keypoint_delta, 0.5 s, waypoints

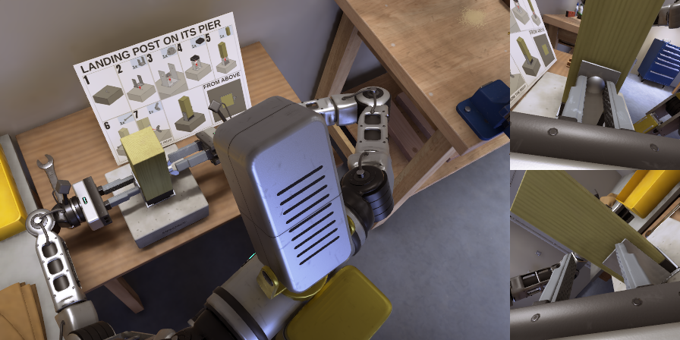R -109 954 473, -87 0 -49, -38 64 67, 51. L -216 1000 428, 87 1 49, 49 -9 -87, 22. Base. Camera 1914, 7 90 43, 100 -7 0

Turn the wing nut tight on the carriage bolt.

R506555489502496498498501504 L502500501498500503503499496 B500500500
